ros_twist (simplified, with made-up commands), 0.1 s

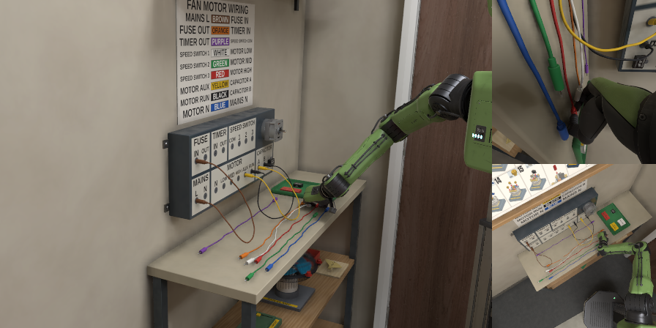R 147 -688 3, -60 -48 -64, 62 -78 1, 0, tips 18 35 105, 18 57 108, 6 43 72, -10 40 64. Base. Camera 1206 845 647, -42 -87 -25, -90 43 2

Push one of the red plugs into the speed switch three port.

twist: {linear: {x: -0.002, y: -0.005, z: 0.061}, angular: {x: -0.15, y: 0.04, z: 0.03}}
gripper: {position: 0.000}
thumb: {thumb_x: 0.000, thumb_y: 0.000, thumb_z: 0.000}
index: {index_x: 0.000, index_y: 0.000, index_z: 0.000}
middle: {middle_x: 0.000, middle_y: 0.000, middle_z: -0.009}
ring: {ring_x: 0.000, ring_y: 0.000, ring_z: -0.010}
cmd_vel: {linear: {x: 0.000, y: 0.000}, angular: {z: 0.00}}
